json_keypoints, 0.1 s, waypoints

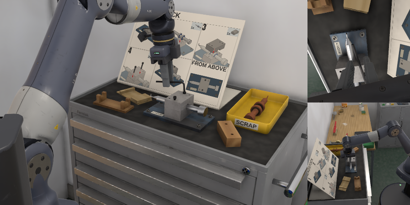R 501 -371 103, -5 -13 -99, 85 -53 3, 22. Base. Camera -567 -170 526, 90 -13 -42, -14 -99 2
{"arm": {"points": [506.5, -355.3, 221.7, 482.9, -359.8, 102.2, 518.5, -382.1, 103.4]}, "base": [0.0, 0.0, 0.000]}

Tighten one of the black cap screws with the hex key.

{"arm": {"points": [506.4, -356.4, 219.5, 492.3, -366.4, 100.3, 509.3, -377.0, 100.9]}, "base": [0.3, -0.4, 0.000]}
